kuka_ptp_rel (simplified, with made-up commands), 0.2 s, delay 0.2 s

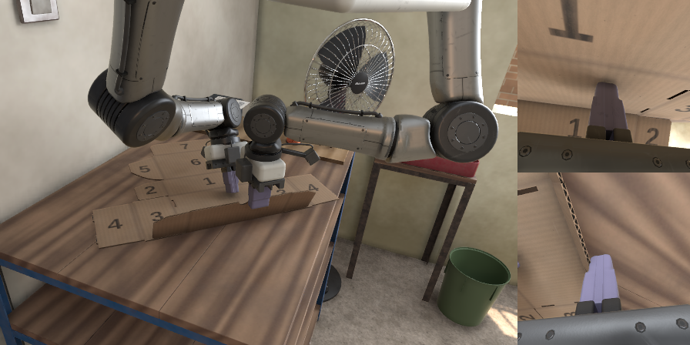R joints -26 -2 -44 111 -19 -93 146, 139 14 915, -1 0 -100, -96 29 1, 0. L joints 28 3 -77 69 51 -95 48, 277 -31 862, -46 14 -87, -30 -95 0, 0. Torso joints 592. Base. Camera -322 477 1329, 63 -62 -47, -67 -74 8

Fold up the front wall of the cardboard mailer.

R: PTP_REL {A1 0.62, A2 1.49, A3 -1.97, A4 -0.98, A5 -6.73, A6 5.36, A7 2.68}
